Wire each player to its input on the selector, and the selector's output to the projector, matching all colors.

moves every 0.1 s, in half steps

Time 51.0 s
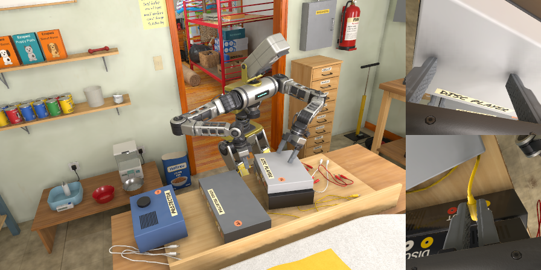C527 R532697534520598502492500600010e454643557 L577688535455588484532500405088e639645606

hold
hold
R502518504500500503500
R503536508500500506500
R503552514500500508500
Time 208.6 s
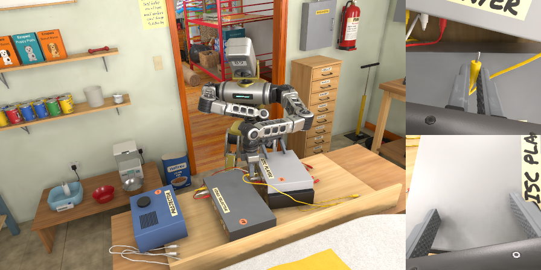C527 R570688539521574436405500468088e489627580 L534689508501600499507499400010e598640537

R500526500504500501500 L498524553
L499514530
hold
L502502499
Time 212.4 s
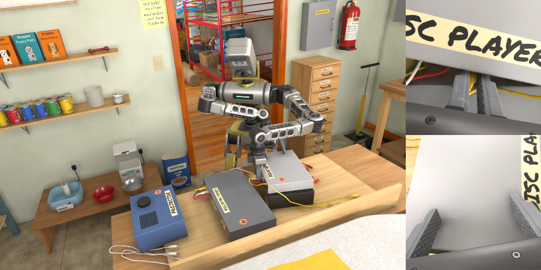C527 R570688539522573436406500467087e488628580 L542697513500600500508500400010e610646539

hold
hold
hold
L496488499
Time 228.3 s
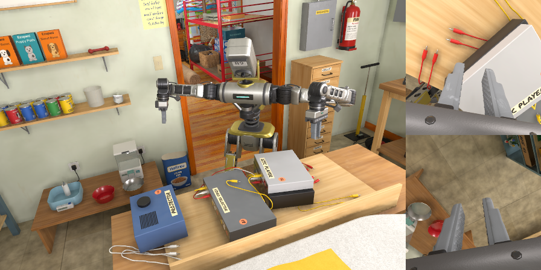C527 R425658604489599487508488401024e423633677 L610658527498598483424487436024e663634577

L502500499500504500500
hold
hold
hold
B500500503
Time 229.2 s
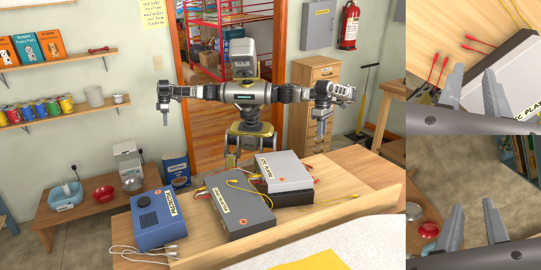C527 R429658593490599486517488402024e421633668 L621658533500599483430488429024e667634585

L502500501 B500500561
B500500569
R502500500500498500500 B500500574
B500500576
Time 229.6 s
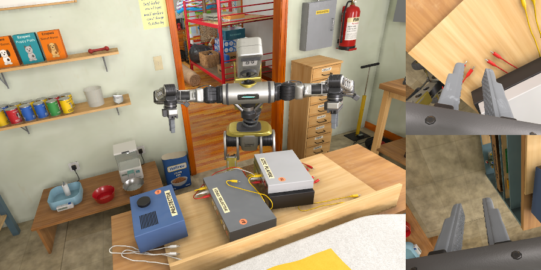C527 R443658569493599484537488408024e419633642 L642658550503599483446487417024e677634610

B500500575
B500500572
B500500567
B500500558
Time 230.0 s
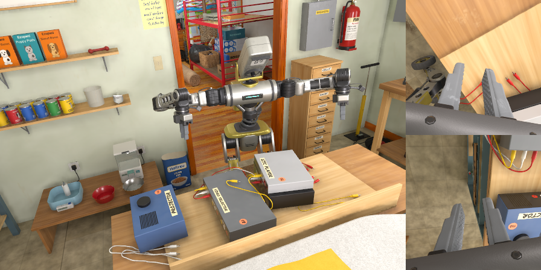C527 R461658548497599483556488418024e423633614 L660658571506599484465487407024e681634638

B500500547
R498500500 B500500535
B500500522
R498500501 L499500498
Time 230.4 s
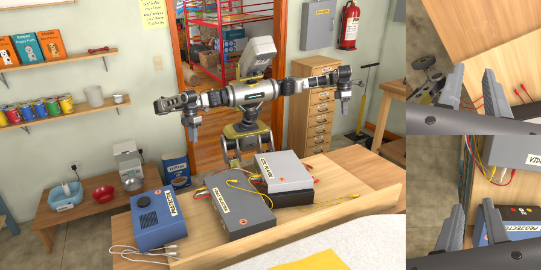C527 R470658541498599483563488423024e427633600 L666658581508599485474487404024e681634653

R498500501500502500500
hold
hold
hold
R505504497498514499500
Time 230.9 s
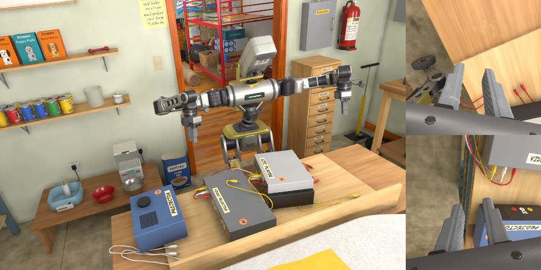C527 R469658541498599483562488423024e427633600 L666658581508599485473488404024e681634652

R510508493497532497500
R517512486495552496500
R522514481493566496500
R525516480490574497500
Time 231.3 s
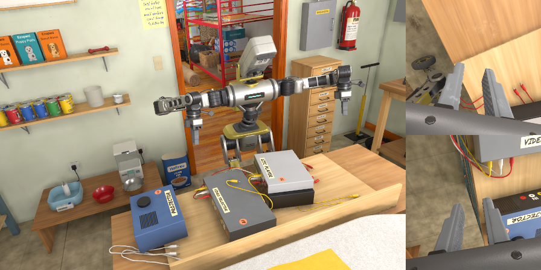C527 R472660538494598481532484407024e428632597 L666658581508599485473488404024e681634652

R526518482490578497500
R526518482492578498500
R526518482495580496500
R528516483496580493500e522484459
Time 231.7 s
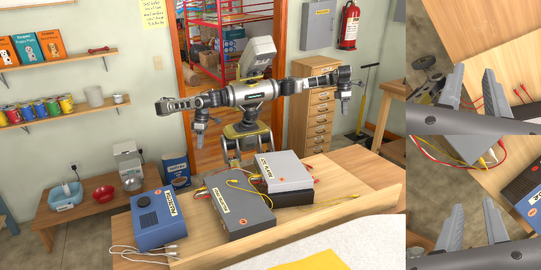C527 R478664534484597482476478405024e432630588 L666658581508599485473488404024e681634652

R527518485499580489500
R527518485499580487500
R529520486501580488500
R531518486503578490500
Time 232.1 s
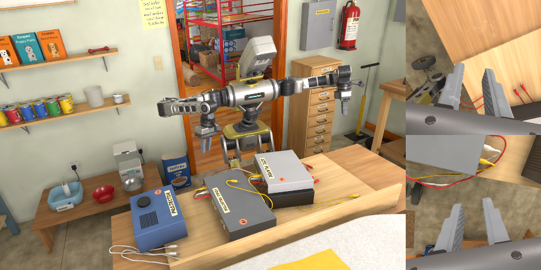C527 R484668531484598491426482435024e437628580 L666658581508599485473488404024e681634652

R531518486505578491500
R531518486509580490500
R531518486511580491500e525496470
R531518486509580490500e524494474
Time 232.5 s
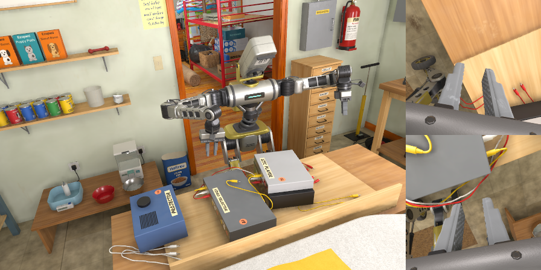C527 R491672528489599505401490486024e443627572 L666658581508599485473487404024e681634652

R532516484507580492500
R532518484505578491500
R532518482500578494500
R532518482499580496500
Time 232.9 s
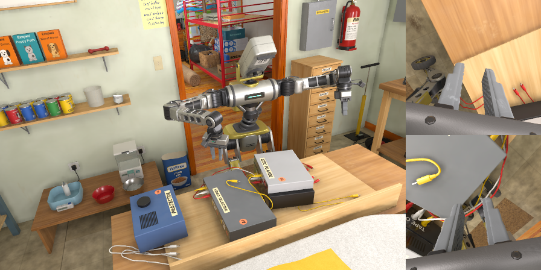C527 R498676525501599512409496542024e446628569 L666658581508599485473488404024e681634652

R533516480499580498500
R531518480498580499500
R531518478498580499500e511496491
R529518477496580499500
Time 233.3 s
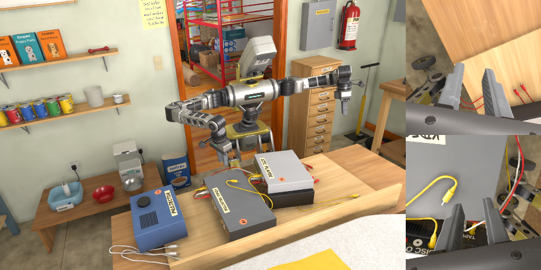C527 R504680520508599508448497586024e448629566 L666659581508599485473488404024e681634652

R531516480496580499500
R528518481498580499500
R526518481498576499500
R521514483498560499500
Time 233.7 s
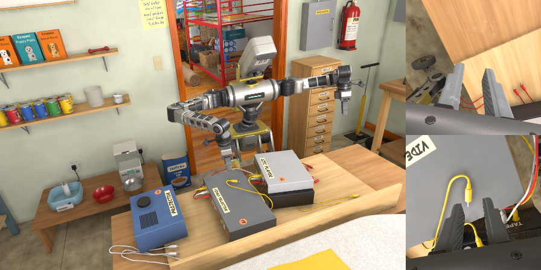C527 R511683516511599500503499600024e451629564 L666658581508599485473488404024e681634652

R516510488498542499500
R508504494500524500500
hold
hold
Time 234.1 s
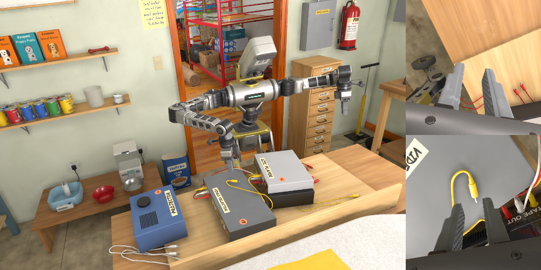C527 R513685514510599498524500597024e452629563 L666658581508599485473488404024e681634652

hold
hold
R502520501500498500500
R504540499
R506560500500498500500
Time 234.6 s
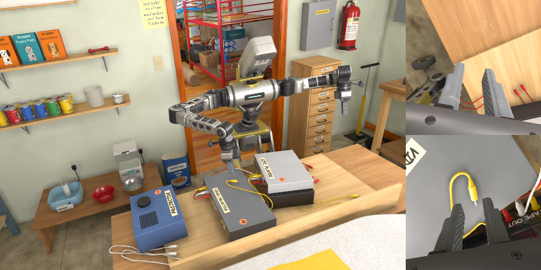C527 R513689514510599498523500597024e452631562 L666658581508599485473488404024e681634652

R506564500500498500500
R506558500
R504544499
R502532499
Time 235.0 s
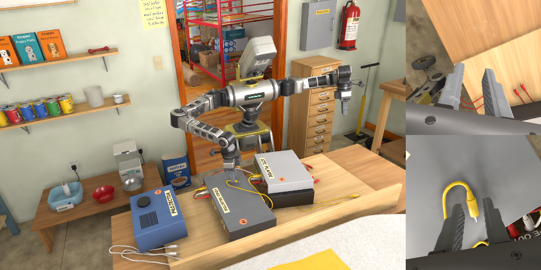C527 R514701514510599498522499598024e454635561 L666658581508599485473488404024e681634652

R500522500
R500512500
hold
hold
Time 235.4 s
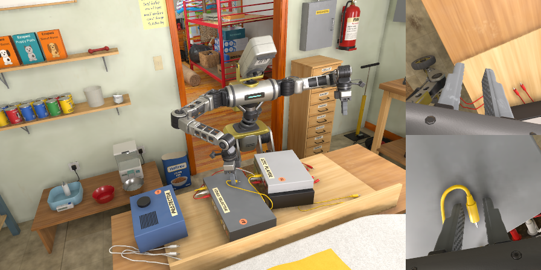C527 R514703514510599498522500598024e454636561 L666658581508599485473487404024e681634652

R500506500500500500476
R500502500
hold
hold
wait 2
